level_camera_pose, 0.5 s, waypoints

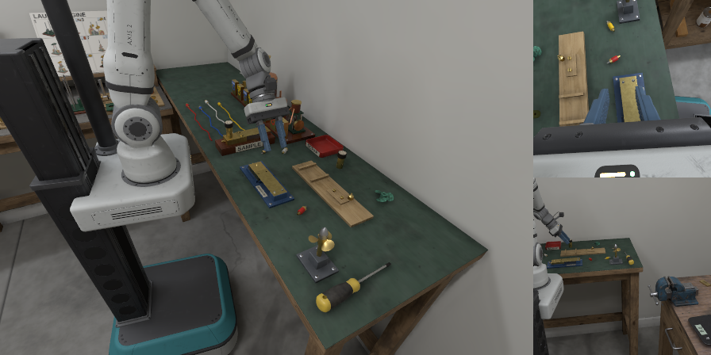R 34 393 658, 27 81 -53, -91 3 -42, 38. Camera 1426, 2 61 79, 100 -3 0
R509598415527581447409503458038

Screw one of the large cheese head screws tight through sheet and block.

R538593408503594466406515530021
